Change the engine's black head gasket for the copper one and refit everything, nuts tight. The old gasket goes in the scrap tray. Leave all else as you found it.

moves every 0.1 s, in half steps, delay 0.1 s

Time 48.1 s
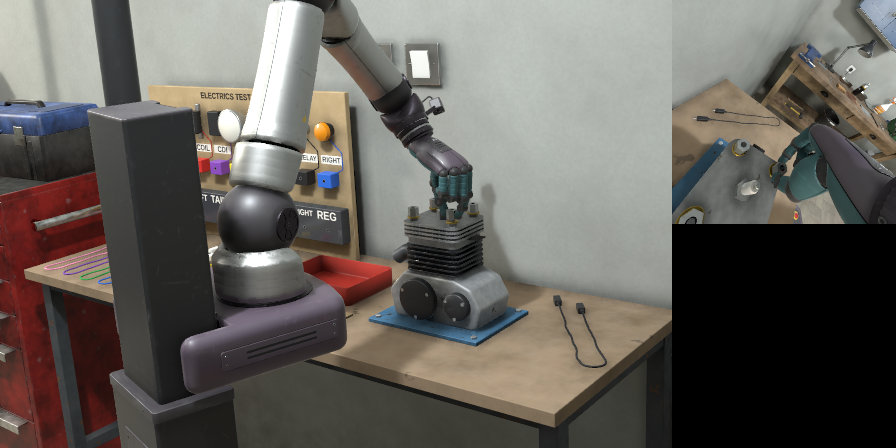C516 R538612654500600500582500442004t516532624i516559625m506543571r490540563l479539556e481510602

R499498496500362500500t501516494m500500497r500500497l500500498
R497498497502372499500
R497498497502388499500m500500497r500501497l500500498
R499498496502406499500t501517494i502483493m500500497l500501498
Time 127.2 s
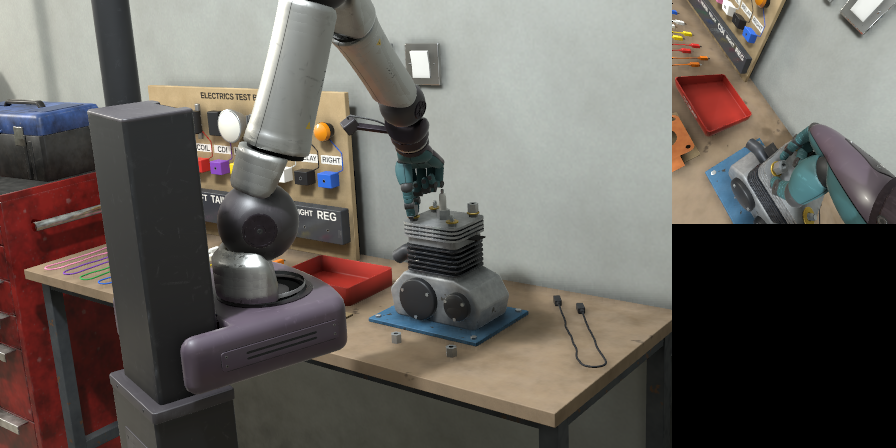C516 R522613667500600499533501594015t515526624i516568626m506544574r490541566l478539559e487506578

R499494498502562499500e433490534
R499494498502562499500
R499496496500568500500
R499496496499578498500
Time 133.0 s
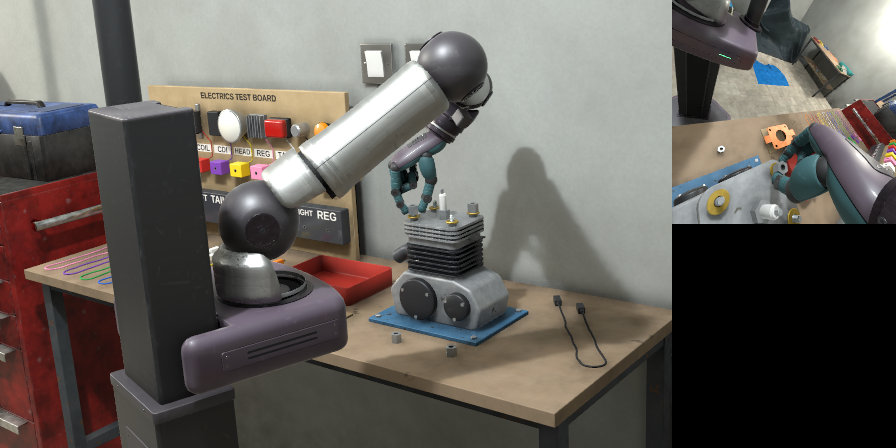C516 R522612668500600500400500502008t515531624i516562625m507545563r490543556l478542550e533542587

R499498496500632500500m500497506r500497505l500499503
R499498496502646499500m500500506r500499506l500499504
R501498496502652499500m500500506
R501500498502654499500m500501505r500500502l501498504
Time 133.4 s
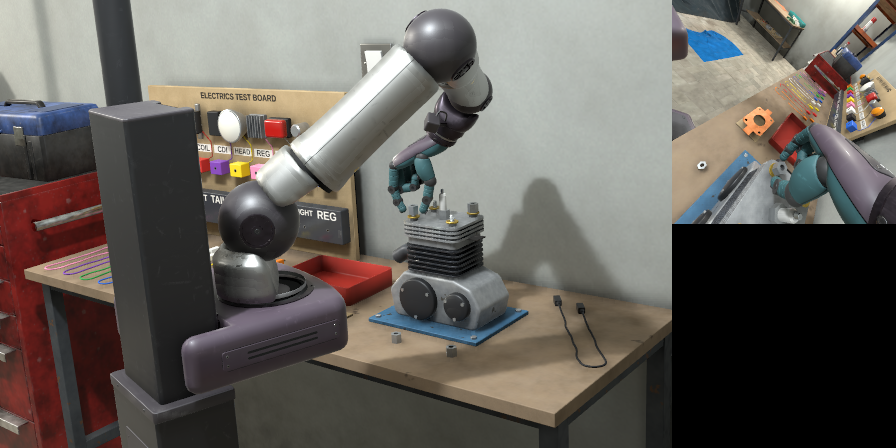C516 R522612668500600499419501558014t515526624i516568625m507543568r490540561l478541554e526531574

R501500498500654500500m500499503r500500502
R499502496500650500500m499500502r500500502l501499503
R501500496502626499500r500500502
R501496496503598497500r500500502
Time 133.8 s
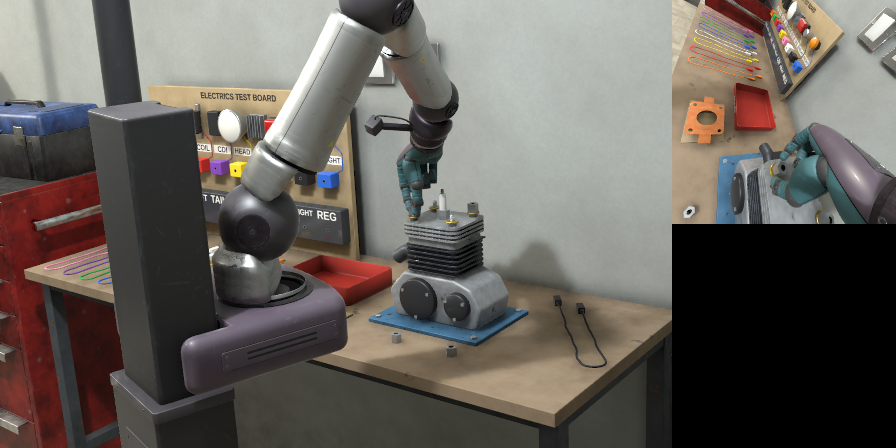C516 R522613668499600498488502599015t515526624i516568625m506543573r490540564l478539558e503513571

R503494497503576497500i499500500m500500501e390464546
R501496498501564498500
R499496498499560498500e420484540
R498496499500560500500
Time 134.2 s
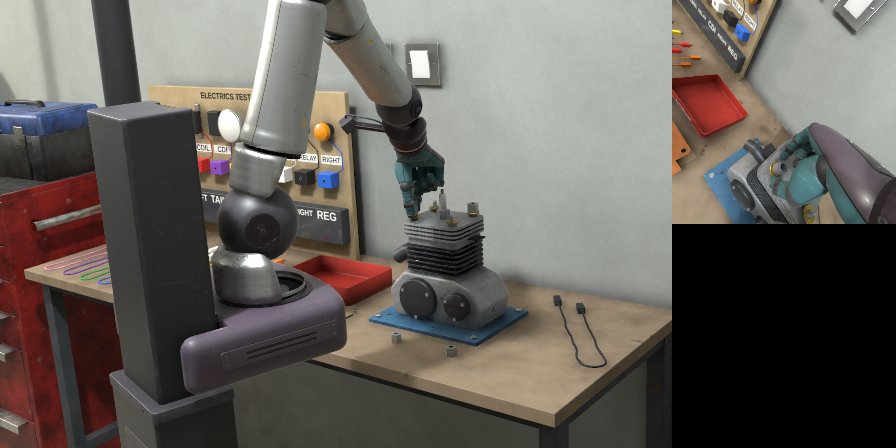C516 R522613667500600499537501593015t515526624i515568625m506543574r490540566l479539559e484505580

R497494497500560500500
R499496496502562499500
R499496496501562498500
R501496498501564498500e472500528
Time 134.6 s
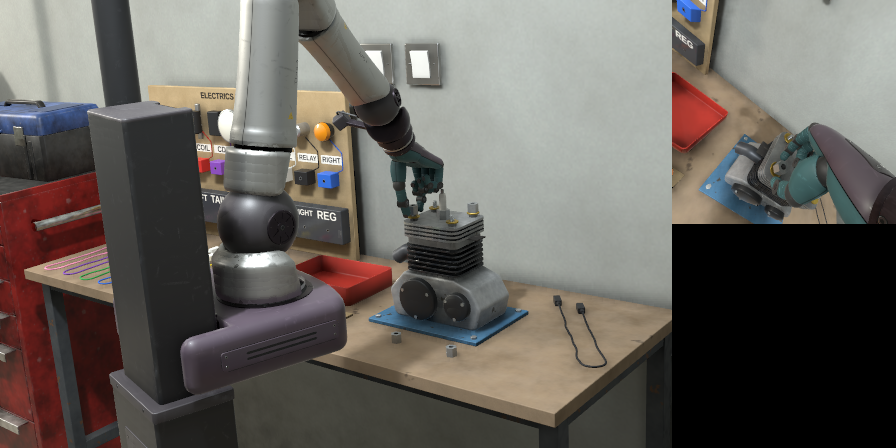C516 R521613667499600499565501576015t515526624i515568625m506543574r490540566l479539559e473504586

R502496499499580498500
R502496499499600498500
R502498499501622498500
R500498500501636498500
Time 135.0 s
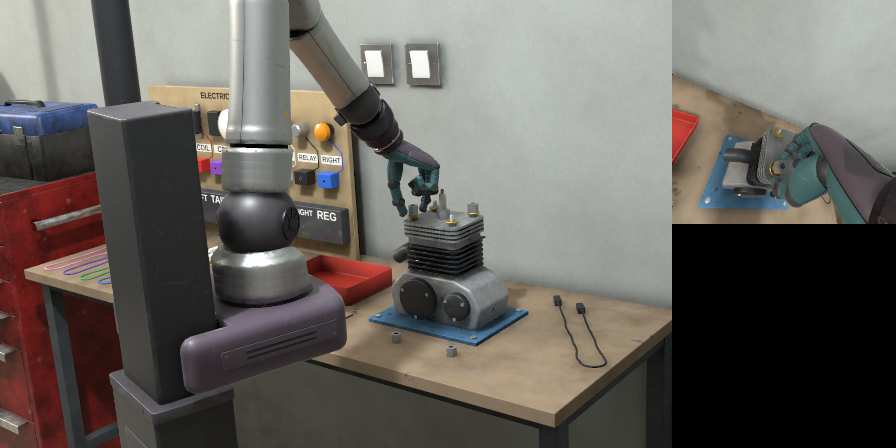C516 R522612667499600499590501544015t515526624i515568625m506543574r490540566l479539559e469504591

R499498498501646498500
R497498497500652500500
R495500497498654501500
R495500497498654501500
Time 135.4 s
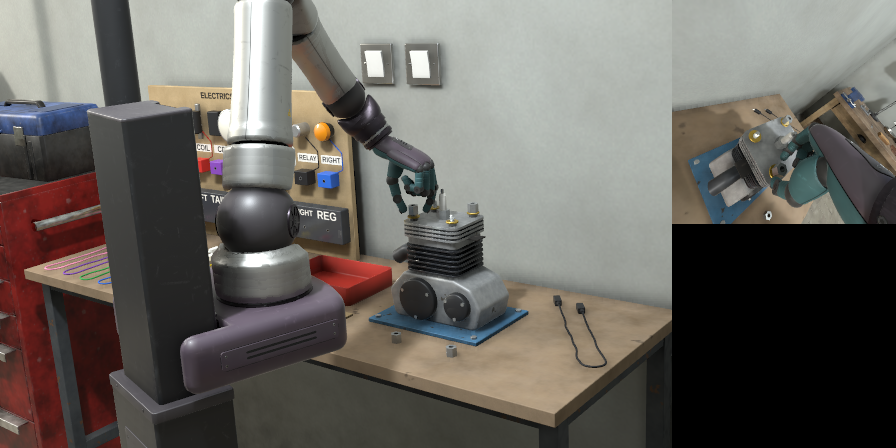C516 R522612667500600501595500470015t515526624i515568625m506543574r490540566l479539559e469509605

R493502498499628502500t500504500i500495500
R495502497499582502500
R495502497501536502500i500495500
R497500497501504502500t500503500i501495500
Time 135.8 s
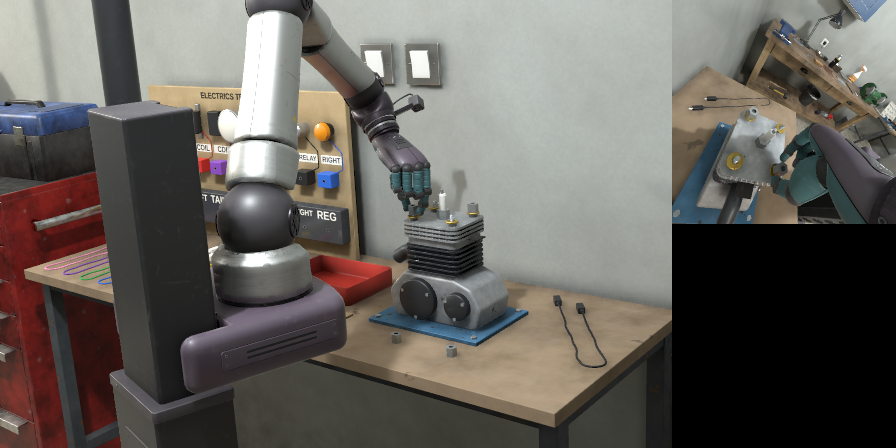C516 R522612667501600500551500414011t515528624i515565625m506543574r490540566l479539559e472517620

R497498497501466502500t500503500
R499498498501422502500i500497500
R501498498500382500500t500499500
R499498496500360500500t500506498i501491497m500500499r500500499
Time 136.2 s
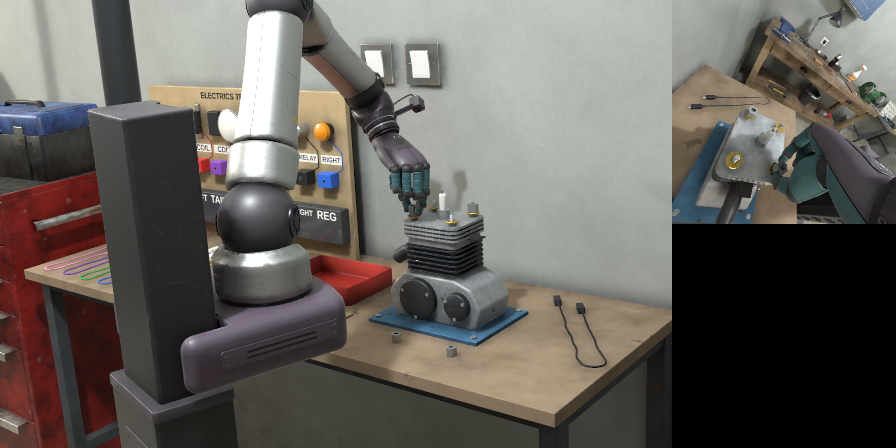C516 R522612667500600500560500420006t515531624i516562626m506543574r490540566l479539559e472515618

R499498496500350500500t501514496i503484495m500500497r500500497l501500498
R497498497500348500500t501520493i504481492
R498498499500354500500i503482493m500500497r500500497l501500497
R497498497502368499500t501520494i502482493m500500497r500500497
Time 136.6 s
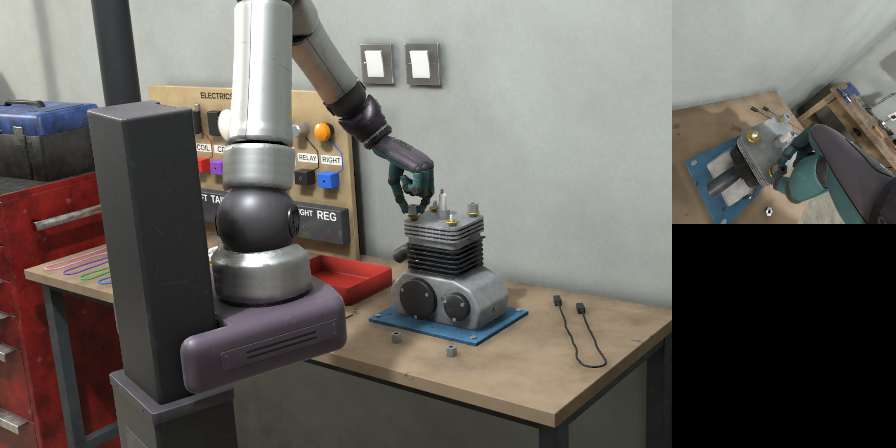C516 R522612667499600500599501485005t516531624i517559625m506543572r490540564l479539558e469507603

R497498497502380499500m500500497l501500497
R497498495502398499500m500500497r500500497
R498498494502416499500t501517494m500500497l500500498
R499500496502430499500t501514495i503483494m500500497r500501497l500500498
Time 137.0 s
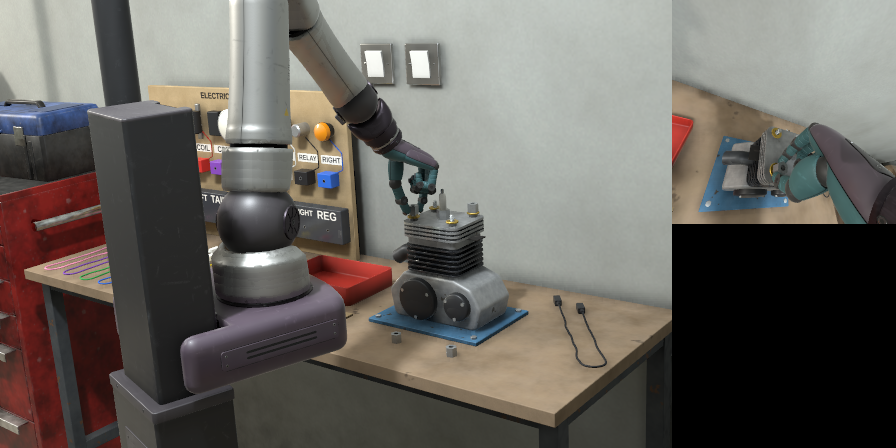C516 R522612668499600499586501551004t515533624i516560625m506543569r490540561l480539555e469504590

R501500496502438499500t501511496i503485495m500500497l500501498
R501500496502440499500t501510497i502487496m500500497r500501498
R501500496500440500500t501509497i501488496r500501498l500501499
R501500496500438500500t501510497i501487496m500501498l500501499e568510461
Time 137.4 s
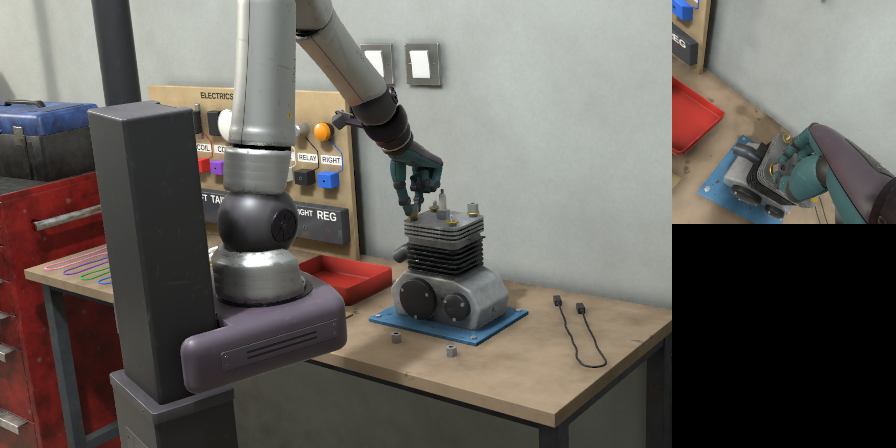C516 R522612668500600499561500579004t515533624i516560626m506544565r490541558l479540552e473504585

R501498496501434502500r500501499e576514459
R501498496502432501500t501511497i503486495m500501499r499501499l500501499
R499498496503428503500
R499498498503408503500
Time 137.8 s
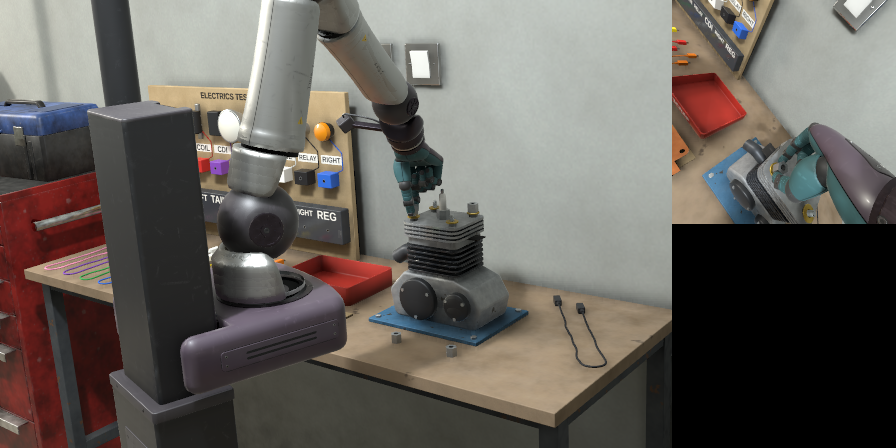C516 R522612668501600499531501595005t516533624i516560626m506545563r490542556l478541551e484506579

R499498498501384504500t501512496i502485494r500501500e649568454
R499496498502362501500t502514496i502484494
R501496498502352501500t503516495i502483494
R501496496502348501500t503518494i502482493
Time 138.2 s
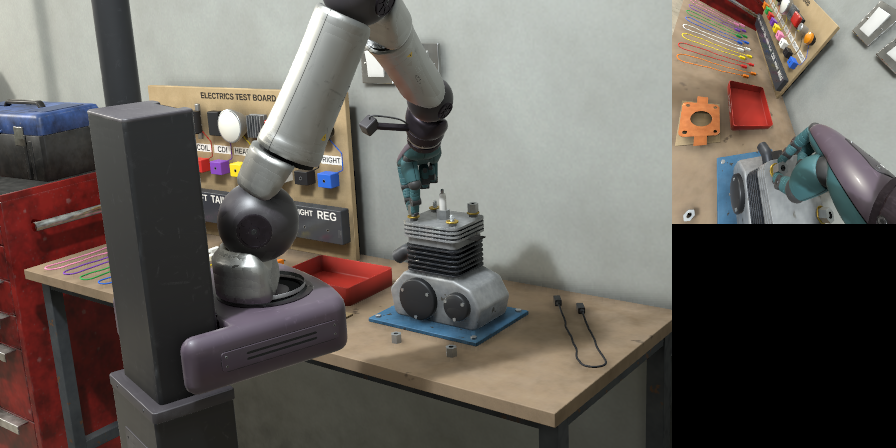C516 R521612668501600499475501597005t515532624i517559625m506545563r490543556l478541551e505514572

R501498496501348502500
R501498496501348502500t502516495i502483494
R501498498499352502500t502515495i503484494
R501498498499390502500
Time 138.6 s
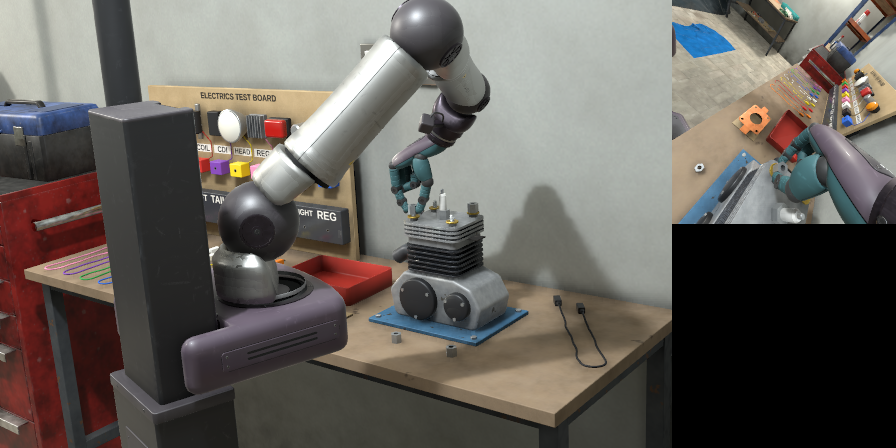C516 R521612668501600500411501546005t515532624i516559625m506545563r490543556l478541551e525531578

R501498498498436501500t502513496i503485495
R499498498i502486495
Rt501512496
hold
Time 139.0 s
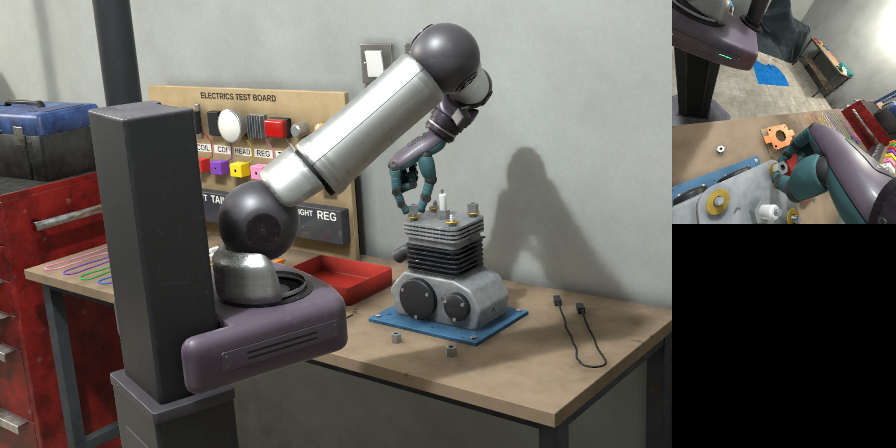C516 R521612667500600500400500500005t516533624i517560626m506545563r490543556l478541551e530539588

R499498498500500500500i502487495
Rt501507499i501493498
Rt500501500i500499500
R499498498500504500500t500498500i500502500
R499498498500508500500t500496500i499504500
R499500498500530500500t500494500i499507500m500500502r500499502l500499501
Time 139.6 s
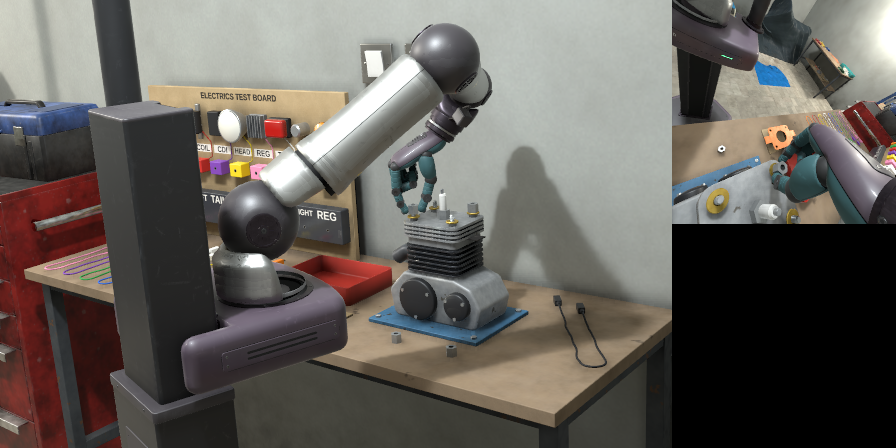C516 R522612668500600500400500500008t515531624i516562626m506545563r490543556l478541551e530539588

R499498498500570500500i499506500m500499505r500497503l500499503
R499498496500608500500t500498500m500497506r500498506l501498506
R499496496500632500500i500501499m500499506r500500504
R499498496502642499500m500501504r500500503
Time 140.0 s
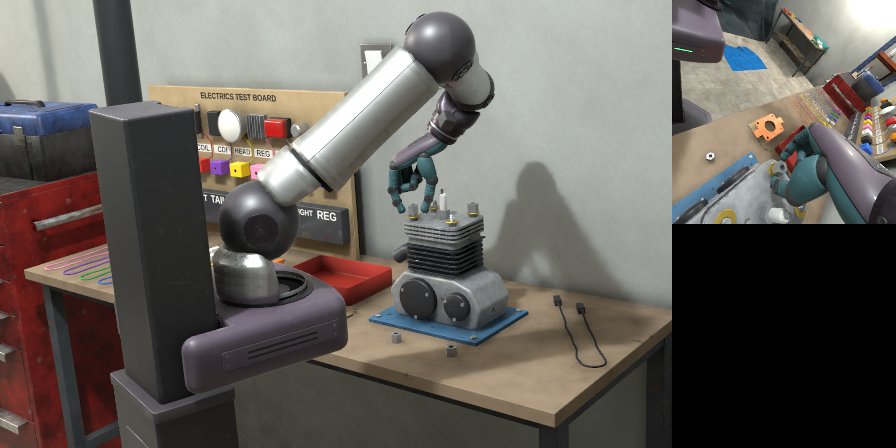C516 R522612668500600499407500537015t515526624i515568626m506543568r490540561l479539555e528535582

R501500498502646499500i500499500m500501504r500500502l500500503
R501500498502646499500m500500502r500500502l500500502
R501500498500646500500m500500502r500500502l500500502
R501500496500636500500m500500502r500500502
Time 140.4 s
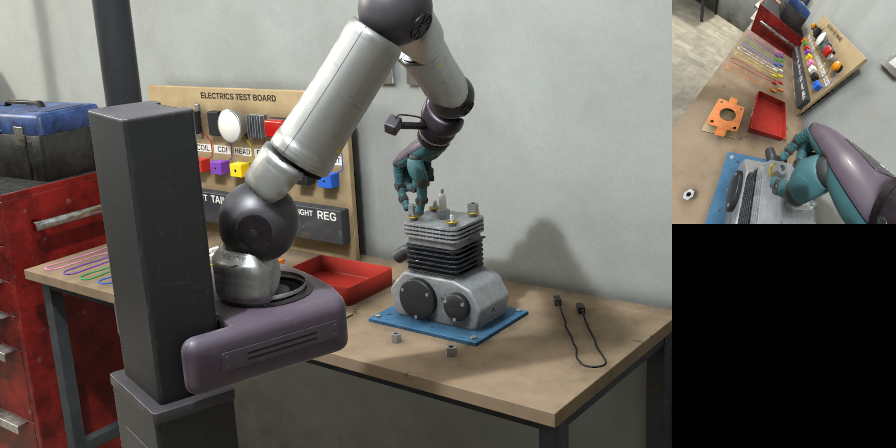C516 R522612668500600499460501592015t515526624i515568626m506543572r490541564l478539558e513520571

R501500496501616498500
R499498496501594498500r500500501
R499496498501580498500
R499496498501572498500e404476542
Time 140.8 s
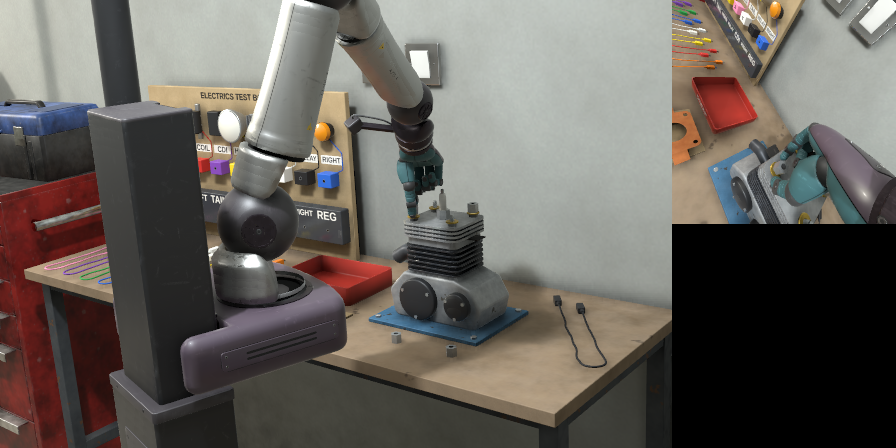C516 R522613667500600499522501597014t515526624i515568626m507543574r490541565l478539559e490507577

R499494498502564499500
R499496496502558499500
R499496498502554499500
R499496498502552499500
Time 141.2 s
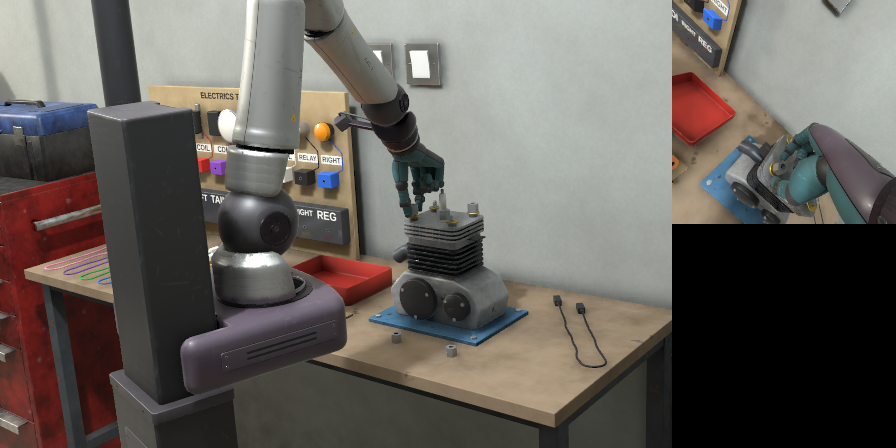C516 R522612667499600499554501584014t515526624i515568626m507543574r490541565l478539559e476504583

R499496498500552500500
R499496496500560500500
R501496498499572498500
R501498498501582498500
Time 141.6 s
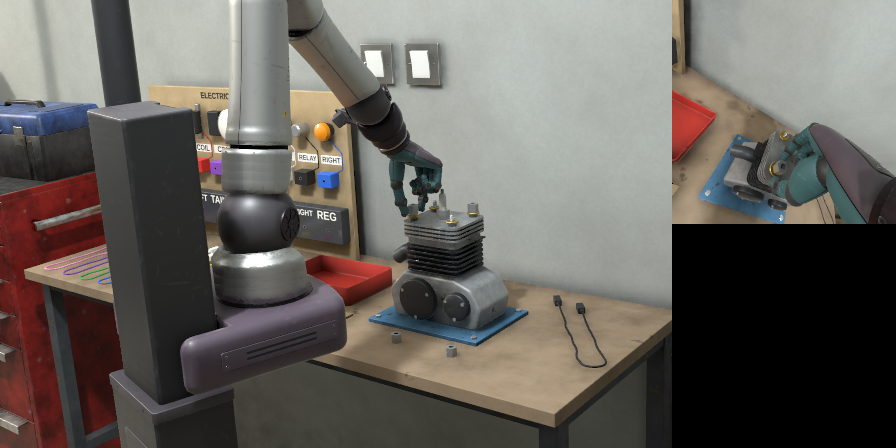C516 R522612667499600500577501564014t515526624i515568626m507543574r490541565l478539559e469504588

R502498499501598498500e487510551
R502498499501616498500
R499498498499632498500
R498498499499642498500
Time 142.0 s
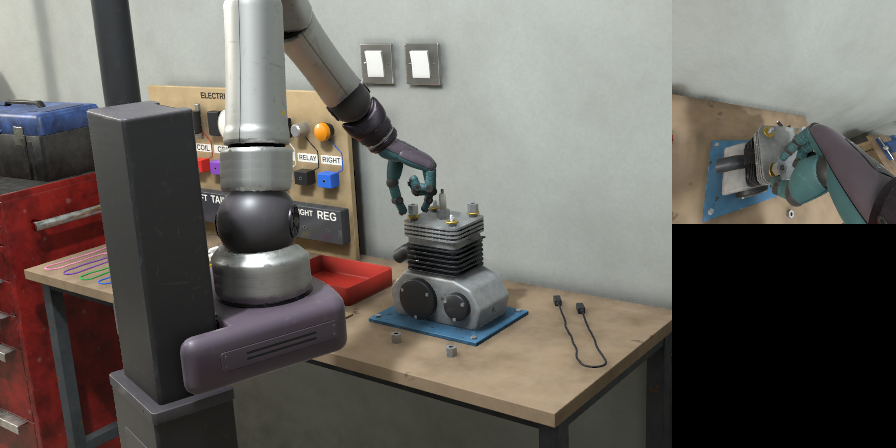C516 R522612667499600500599500515014t515526624i515568626m507543574r490541565l478539559e466505595

R495498497500644500500
R495500497500646500500
R497500497501646502500
R496502499499646502500
